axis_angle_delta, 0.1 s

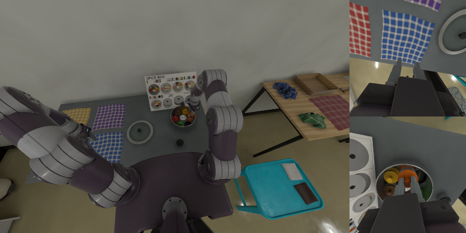R 496 -232 916, 1 0 -100, -94 -33 -1, 18. L 347 443 1009, -1 0 -100, 0 -100 0, 33. Base. Head -10 58. Camera 11 -11 1674, 52 -9 -85, -17 -99 0

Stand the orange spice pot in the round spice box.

right position: 0.1 0.0 -0.5; gripper: 1.1
left position: 0.0 0.0 0.0
base: 0.0 0.0 0.0
